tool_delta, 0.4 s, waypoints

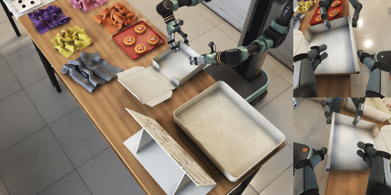R 160 1278 1215, 40 60 -70, -70 -30 -65, 76, tips 0 -47 146, 12 46 147, -12 46 147. L 238 1277 1126, -63 59 51, 75 30 59, 76, tips 0 47 145, 12 -46 146, -12 -46 147. Base. Camera 2133, -2 82 56, 100 3 0

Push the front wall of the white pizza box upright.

R487542505496499503499t500501500i500500500m500500500 L490459508497501503501t500500500i500500500m500500500
